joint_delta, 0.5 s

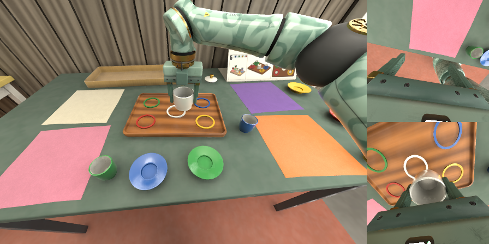R joints 128 11 -96 70 -112 115 -149, 625 -43 97, -2 -1 -100, -18 -98 1, 72. L joints 40 133 -6 121 164 -99 50, 397 398 182, 0 0 -100, 0 -100 0, 110. Torso joints 105. Base. Head -6 46. Camera 267 -7 352, 69 -7 -72, -10 -100 0

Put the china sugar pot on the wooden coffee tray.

R468412480357499472428495 L501500499500501500500500 B500500500 E500500
